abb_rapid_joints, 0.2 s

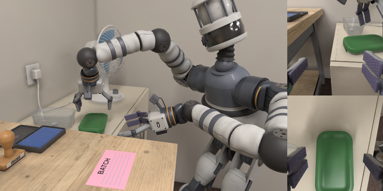R joints 155 -16 -21 64 4 -82 115, 492 -271 79, -22 -36 -91, -86 52 0, 107. L joints 108 30 89 128 15 60 78, 465 -70 66, 71 -62 -34, -65 -76 0, 104. Torso joints 359. Camera 792 513 387, -54 -79 -29, -83 55 4
T_ROB_R: MoveAbsJ [155.4,-16.4,-21.5,64.0,4.5,-81.9,114.9], vmax, fine, tool0;
T_ROB_R: g_MoveTo 107.4;
T_ROB_L: MoveAbsJ [107.6,30.0,88.5,128.5,14.8,59.8,77.9], vmax, fine, tool0;
T_ROB_L: g_MoveTo 104.0;
Set_torso [359.3];

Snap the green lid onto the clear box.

T_ROB_R: MoveAbsJ [155.0,-15.5,-19.2,65.8,2.6,-79.2,116.7], vmax, fine, tool0;
T_ROB_L: MoveAbsJ [107.7,30.0,88.6,128.5,14.9,59.9,77.9], vmax, fine, tool0;
